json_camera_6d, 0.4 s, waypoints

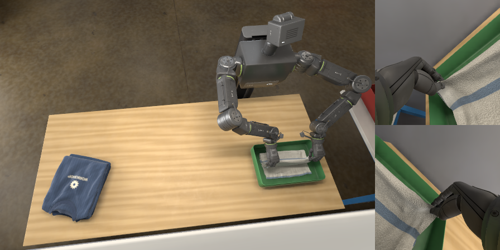R 489 223 1247, 4 64 76, 20 74 -64, 3, tips 14 29 104, 18 43 106, 4 44 108, -11 38 102, -23 39 92. L 722 201 1261, 1 65 76, -10 -76 64, 0, tips 14 -30 104, 18 -42 105, 3 -38 105, -11 -38 102, -23 -40 92. Base. Camera 1320, 1 -44 -90
{"right": {"position": [0.489, 0.223, 1.247], "rotation": [0.979, -0.177, 0.098, 0.198, 0.744, -0.639], "gripper": 0.003, "thumb": [0.014, 0.029, 0.104], "index": [0.018, 0.043, 0.106], "middle": [0.004, 0.044, 0.108], "ring": [-0.011, 0.038, 0.102], "little": [-0.023, 0.039, 0.092]}, "left": {"position": [0.722, 0.201, 1.261], "rotation": [-0.995, 0.085, -0.058, -0.102, -0.758, 0.644], "gripper": 0.000, "thumb": [0.014, -0.030, 0.104], "index": [0.018, -0.042, 0.105], "middle": [0.003, -0.038, 0.105], "ring": [-0.011, -0.038, 0.102], "little": [-0.023, -0.040, 0.092]}, "base": [0.000, 0.000, 0.000]}

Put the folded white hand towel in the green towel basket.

{"right": {"position": [0.491, 0.265, 1.261], "rotation": [0.981, -0.170, 0.095, 0.191, 0.750, -0.633], "gripper": 0.000, "thumb": [0.019, 0.067, 0.083], "index": [0.015, 0.019, 0.092], "middle": [0.004, 0.029, 0.098], "ring": [-0.010, 0.039, 0.102], "little": [-0.023, 0.040, 0.092]}, "left": {"position": [0.726, 0.243, 1.275], "rotation": [-0.995, 0.086, -0.057, -0.103, -0.765, 0.635], "gripper": 0.000, "thumb": [0.018, -0.064, 0.084], "index": [0.014, -0.018, 0.092], "middle": [0.005, -0.027, 0.098], "ring": [-0.010, -0.038, 0.102], "little": [-0.023, -0.040, 0.092]}, "base": [0.000, 0.000, 0.000]}
